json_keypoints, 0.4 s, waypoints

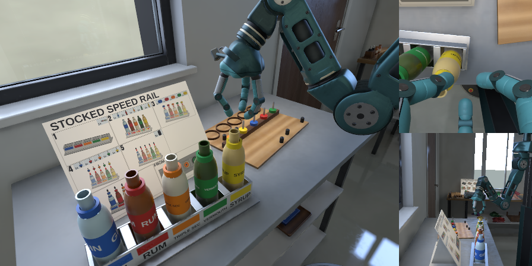R 449 -2 258, 2 0 -100, -82 -58 -1, 33, tips 0 -25 153, 21 12 152, -21 12 152. Base. Camera 294 481 503, 42 -74 -52, -89 -46 -6
{"arm": {"points": [446.7, -2.1, 377.7, 470.2, 13.3, 258.1, 427.1, -16.9, 257.3], "thumb": [0.0, -25.1, 152.5], "index": [20.9, 12.1, 152.2], "middle": [-21.3, 12.3, 152.4]}, "base": [0.0, 0.0, 0.000]}

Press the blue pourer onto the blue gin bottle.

{"arm": {"points": [458.5, -104.3, 351.4, 474.3, -95.0, 231.5, 445.1, -113.8, 231.2], "thumb": [0.0, -15.8, 150.1], "index": [10.6, 6.6, 148.7], "middle": [-10.2, 6.4, 148.6]}, "base": [-0.1, 0.0, 0.000]}
